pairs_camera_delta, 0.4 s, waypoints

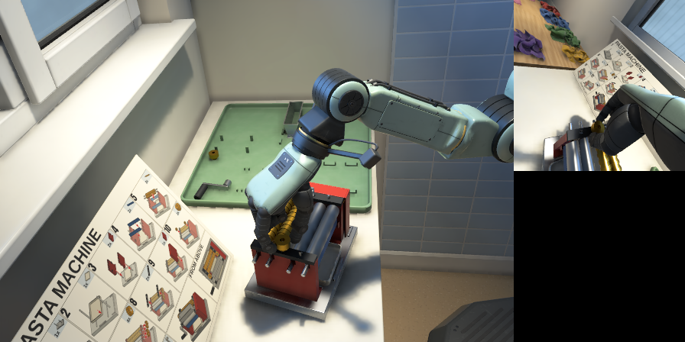R 45 117 790, 9 81 59, -90 32 -30, 12, tips 20 36 148, 20 80 150, 8 54 76, -14 52 68. Base. Camera 720, -11 -80 -59

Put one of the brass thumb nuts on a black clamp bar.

position x=-2 y=+0 z=+0 rotation rx=-0.3 ry=-3.8 rz=-4.0 grip=+4 thumb thumb_x=+0 thumb_y=-2 thumb_z=+0 index index_x=+0 index_y=+0 index_z=+0 middle middle_x=+0 middle_y=+0 middle_z=+0 ring ring_x=+0 ring_y=+0 ring_z=+0
